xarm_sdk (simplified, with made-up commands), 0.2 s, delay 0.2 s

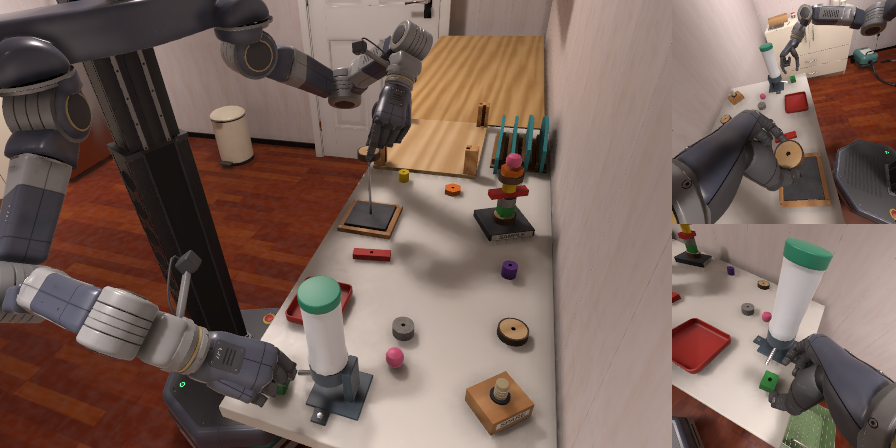R 558 -180 61, -18 33 -93, 87 49 0, 30, tips 15 16 124, 15 78 125, 6 43 74, -10 40 66, -21 39 60. L 376 271 188, -29 -24 -93, -65 76 0, 29, tips 15 -15 124, 16 -73 125, 6 -45 63, -10 -43 56, -22 -42 51. Base. Camera 936 -361 609, -60 55 -59, 71 69 -8
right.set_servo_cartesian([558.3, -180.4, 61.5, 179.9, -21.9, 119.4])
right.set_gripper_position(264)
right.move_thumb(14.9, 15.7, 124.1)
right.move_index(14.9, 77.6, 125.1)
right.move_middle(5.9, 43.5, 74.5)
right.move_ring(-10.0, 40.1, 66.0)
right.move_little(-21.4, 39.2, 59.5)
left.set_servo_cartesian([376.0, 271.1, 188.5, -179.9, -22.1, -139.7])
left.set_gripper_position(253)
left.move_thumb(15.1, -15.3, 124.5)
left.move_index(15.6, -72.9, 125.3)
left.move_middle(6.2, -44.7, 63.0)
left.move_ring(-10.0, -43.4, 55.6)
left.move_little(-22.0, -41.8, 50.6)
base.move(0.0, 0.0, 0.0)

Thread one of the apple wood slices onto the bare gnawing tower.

right.set_servo_cartesian([558.7, -180.5, 61.2, 180.0, -21.9, 119.4])
right.set_gripper_position(266)
right.move_thumb(14.7, 15.8, 124.1)
right.move_index(15.6, 77.7, 125.2)
right.move_middle(5.9, 43.5, 74.8)
right.move_ring(-10.0, 40.1, 66.2)
right.move_little(-21.1, 38.9, 59.8)
left.set_servo_cartesian([374.5, 271.3, 180.4, -180.0, -22.2, -139.8])
left.set_gripper_position(117)
left.move_thumb(16.2, -30.9, 122.3)
left.move_index(17.2, -58.1, 122.3)
left.move_middle(6.2, -44.8, 62.9)
left.move_ring(-10.3, -42.8, 55.8)
left.move_little(-21.5, -41.9, 50.9)
base.move(-0.1, -0.1, 0.0)
